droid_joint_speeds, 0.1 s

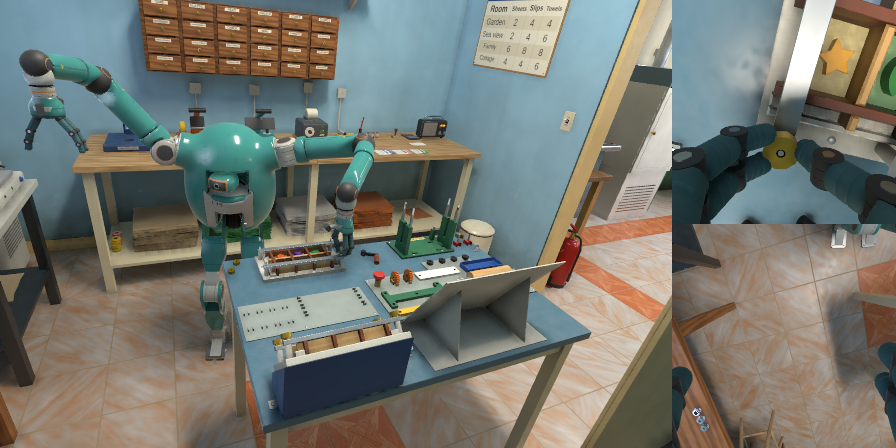R joints 29 144 -8 78 -38 100 85, 373 -481 408, 0 0 -100, 0 100 0, 126, tips 0 -75 146, 12 74 147, -12 74 147. L joints 109 97 -100 106 -80 71 -128, 453 420 74, 0 1 -100, -92 -40 0, 13, tips 0 16 145, 12 -14 146, -12 -15 146. Torso joints 420. Base. Camera 1650 128 805, -87 19 -45, 17 98 9

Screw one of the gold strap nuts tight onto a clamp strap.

[0.00, 0.00, 0.00, 0.00, 0.00, 0.00, 0.00, 0.00, 0.000, 0.000, 0.000, 0.000, 0.000, 0.000, 0.000, 0.000, 0.000, 0.00, 0.00, 0.00, 0.00, 0.00, 0.00, 0.00, 1.00, 0.000, 0.000, 0.000, 0.000, 0.000, 0.000, 0.000, 0.000, 0.000, 0.000, 0.000, 0.000, 0.00]
